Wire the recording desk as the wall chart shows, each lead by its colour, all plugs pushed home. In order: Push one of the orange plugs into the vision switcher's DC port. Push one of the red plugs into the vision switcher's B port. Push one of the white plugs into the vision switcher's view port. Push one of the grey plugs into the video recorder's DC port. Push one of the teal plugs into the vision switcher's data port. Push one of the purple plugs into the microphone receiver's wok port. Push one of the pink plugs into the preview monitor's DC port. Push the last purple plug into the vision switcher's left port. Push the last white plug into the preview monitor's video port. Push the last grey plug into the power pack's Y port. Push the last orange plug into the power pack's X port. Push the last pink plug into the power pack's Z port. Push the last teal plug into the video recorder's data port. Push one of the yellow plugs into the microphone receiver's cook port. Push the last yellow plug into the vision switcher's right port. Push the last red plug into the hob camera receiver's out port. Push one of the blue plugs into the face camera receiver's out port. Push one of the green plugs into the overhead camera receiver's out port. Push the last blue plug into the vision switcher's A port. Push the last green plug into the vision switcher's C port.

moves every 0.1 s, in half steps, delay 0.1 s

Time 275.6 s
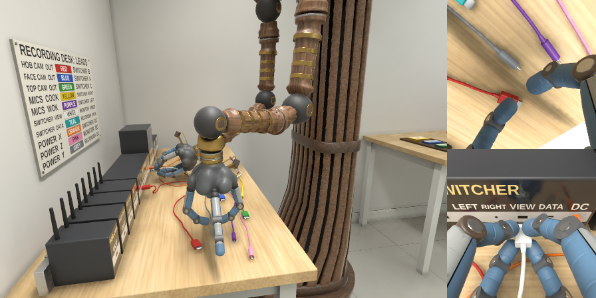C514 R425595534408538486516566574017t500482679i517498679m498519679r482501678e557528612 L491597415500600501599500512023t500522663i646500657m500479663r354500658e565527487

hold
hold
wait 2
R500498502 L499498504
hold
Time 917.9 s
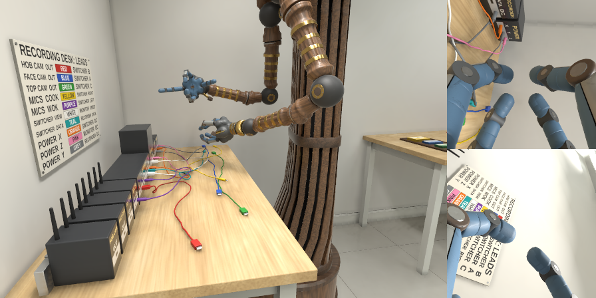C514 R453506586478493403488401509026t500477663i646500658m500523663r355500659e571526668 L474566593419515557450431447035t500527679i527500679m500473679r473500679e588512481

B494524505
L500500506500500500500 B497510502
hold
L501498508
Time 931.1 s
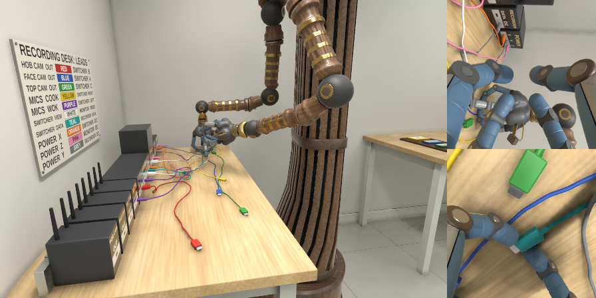C514 R467610657500600500401500485016t500482662i646500657m500518662r354500658e570526656 L476566584418516556451431447035t500527679i527500679m500473679r473500679e591512470

Rt500502499i498500502m500496498r502500501
Rt500505497i494500505m500493496r507500506
Rt500505498i492500506r508500506
Ri492500506r508500506
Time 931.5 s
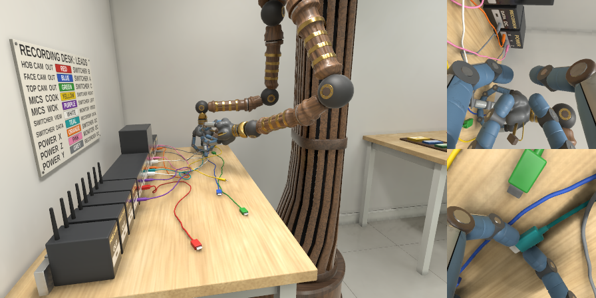C514 R467610657500600500401500485013t500483662i644500659m500516662r357500660e570526656 L476566584418516556451431447035t500527679i527500679m500473679r473500679e591512470

Ri492500506r508500506
Ri492500506r508500506
hold
hold
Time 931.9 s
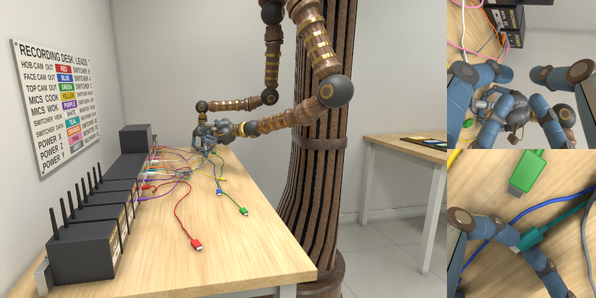C514 R467610657500600500401500485013t500484663i642500661m500516663r363500664e570526656 L476566584418516556451431447035t500527679i527500679m500473679r473500679e591512470

R500500500m500494496r508500505
R500494500
R502488500i492500506r508500505
R504482502i492500506r508500505
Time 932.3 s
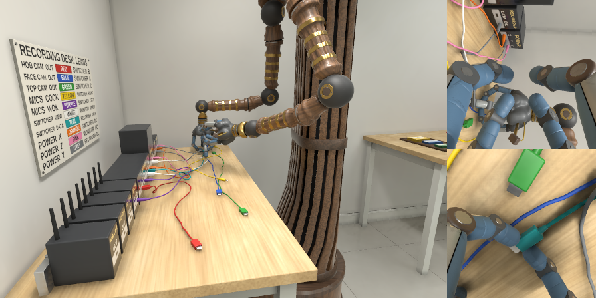C514 R467609657500600500401500485013t500484663i638500663m500516663r368500668e570526656 L476566584418516556451431447035t500527679i527500679m500473679r473500679e591512470

R504476504i492500505r508500505
R508472503i492500505r508500505
R517472507i492500505r509500504
R525476512i492500504r509500504
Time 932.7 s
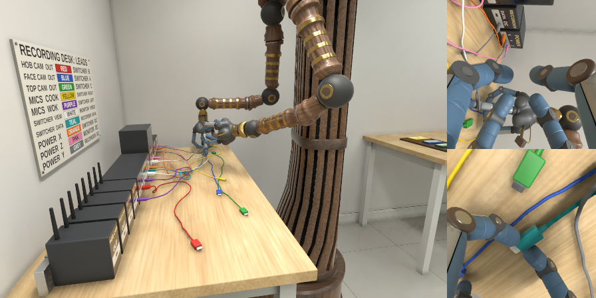C514 R469603658500600500401500485013t500484663i627500671m500516663r379500674e573526659 L476566584418516556451431447035t500527679i527500679m500473679r473500679e591512470

R533480518i492500504
R540482523i493500504e535488544
R533486520e528488536
R517492509i496500502
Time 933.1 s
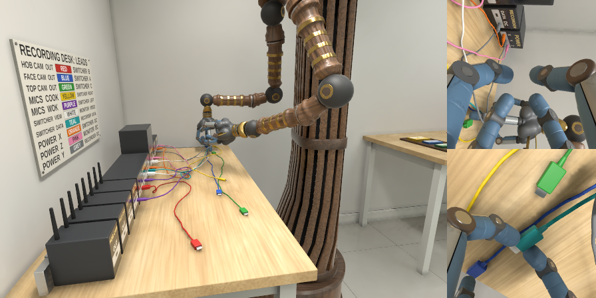C514 R475600662500600500401500485013t500484663i619500675m500516663r384500677e578524666 L476566584418516556451431447035t500527679i527500679m500473679r473500679e591512470

hold
hold
R502500498
hold
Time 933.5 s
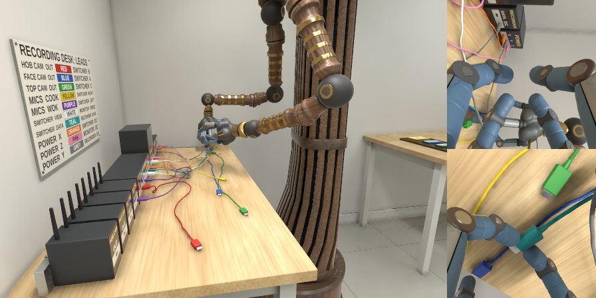C514 R476599663500600500401500485013t500484663i615501677m500516663r384500677e580523668 L476566584418516556451431447035t500527679i527500679m500473679r473500679e591512470

hold
hold
hold
hold
R495496512t500505497i501499500m500493495r499500500
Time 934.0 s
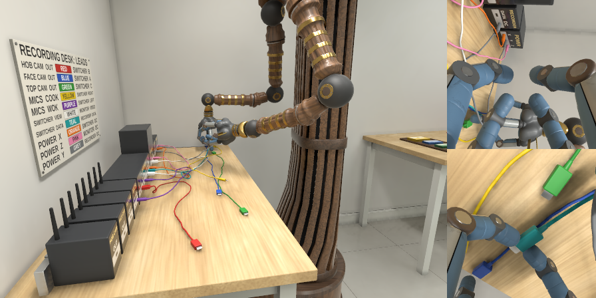C514 R476599663500600500401500485013t500484663i615501677m500516663r384500677e580523668 L476566584418516556451431447035t500527679i527500679m500473679r473500679e591512470

R488494527t500506495m500490493
R486492533t500507495
R488490537r501500500
R493488541t500506496
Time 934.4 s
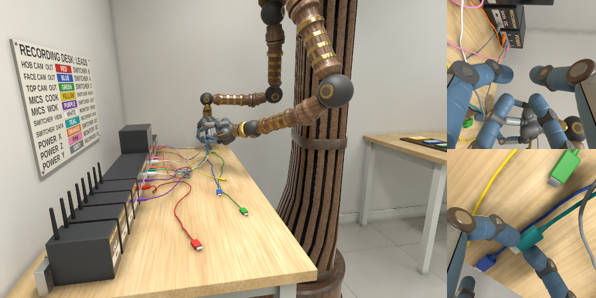C514 R474598667500600500401500485012t500484662i616500677m501516663r383500677e578524666 L476566584418516556451431447035t500527679i527500679m500473679r473500679e591512470

R497488544
R501490538i499500500e496500504
R502492526e498500506
R503494512e498500504
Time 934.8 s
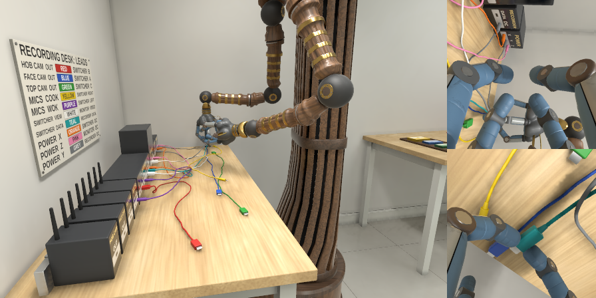C514 R473596676500600499401500485012t500484662i616500677m501516663r385500677e576524665 L476566584418516556451431447035t500527679i527500679m500473679r473500679e591512470

hold
hold
hold
hold
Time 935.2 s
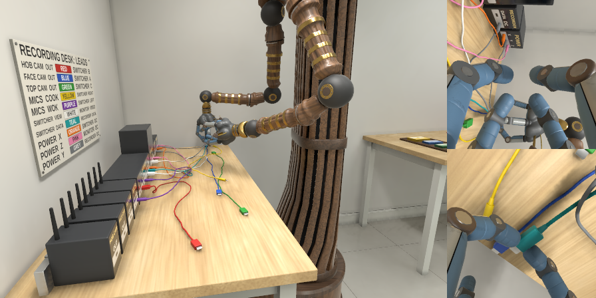C514 R473596678500600500401500485012t500484662i615500677m501516663r385500677e576524666 L476566584418516556451431447035t500527679i527500679m500473679r473500679e592512470

R488500499
R474502498
R464504494
R457504491e448510439
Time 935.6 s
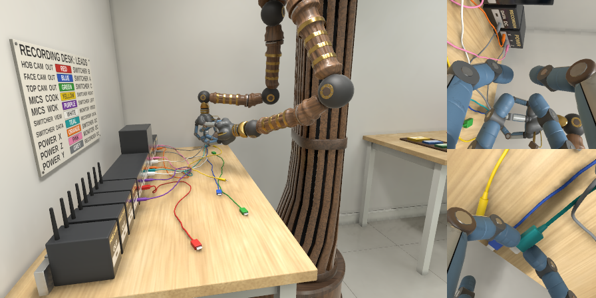C514 R469596678500600499401500485012t500484662i615500677m501516663r385500677e572525662 L476566584418516556451431447035t500527679i527500679m500473679r473500679e592512470

R465500490500500502500e454506449
R477498492498500500500e470502468
R486498497e480500497
R486498495498500500500e485496517
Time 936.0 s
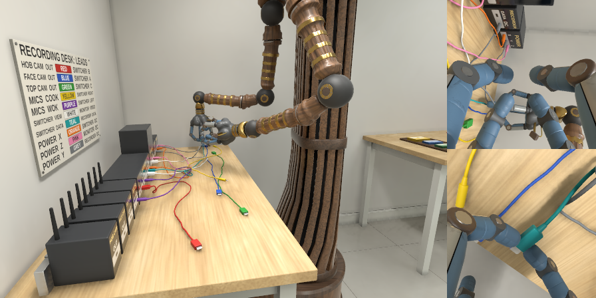C514 R462597676501600498401500485012t500484662i615500677m501516663r385500677e563527652 L476566584418516556451431447035t500527679i527500679m500473679r473500679e591512470

R485482493492500501500e488494535
R491460487482500499500e490490553
R497448484474500498500e493486573
R499444482472500498500e494480585
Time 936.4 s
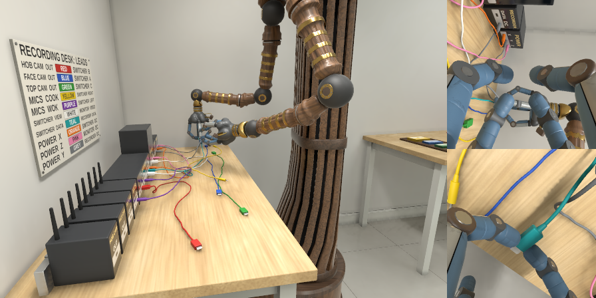C514 R459591673502599489401500485012t500484662i615500677m501516663r385500677e560526659 L476566584418516556451431447035t500527679i527500679m500473679r473500679e591512470

R501452484476500498500e495480575
R503464488480500497500e493484551
R503478492486500499500e494490528
R502490496
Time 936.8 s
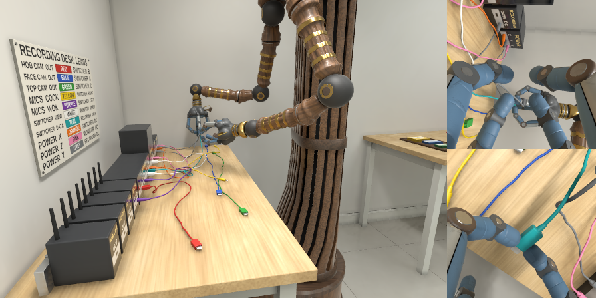C514 R459582670504597474401500485012t500484662i615500677m501516663r385500677e559522673 L476566584418516556451431447035t500527679i527500679m500473679r473500679e591512470

hold
R502498500498500500500
hold
hold
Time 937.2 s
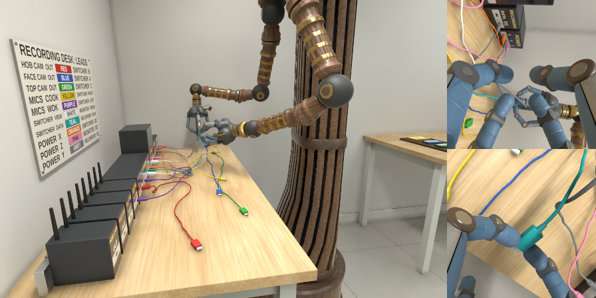C514 R459582670504596472401499485012t500484662i615500677m501516663r385500677e559521674 L476566584418516556451431447035t500527679i527500679m500473679r473500679e591512470

hold
R504498502508504499500e505498510
R506500504516510499500e511496515
R508500505524514498500
